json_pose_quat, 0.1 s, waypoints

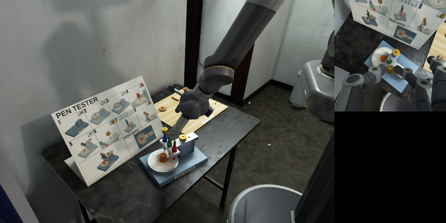R 560 187 198, 45 -3 -89, -5 -100 1, 16, tips 0 -21 176, 30 96 176, 0 18 178, -30 104 173. Base. Camera 368 853 745, 27 -78 -57, -95 -32 -1
{"arm": {"position": [0.560, 0.187, 0.198], "rotation": [0.009, 0.972, -0.023, 0.233], "gripper": 0.016, "thumb": [0.000, -0.021, 0.176], "index": [0.030, 0.096, 0.176], "middle": [0.000, 0.018, 0.178], "ring": [-0.030, 0.104, 0.173]}, "base": [0.000, 0.000, 0.000]}

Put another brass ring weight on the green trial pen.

{"arm": {"position": [0.560, 0.188, 0.198], "rotation": [0.004, 0.972, -0.024, 0.234], "gripper": 0.001, "thumb": [0.000, -0.018, 0.175], "index": [0.030, 0.102, 0.173], "middle": [0.000, 0.013, 0.176], "ring": [-0.030, 0.112, 0.167]}, "base": [0.000, 0.000, -0.001]}
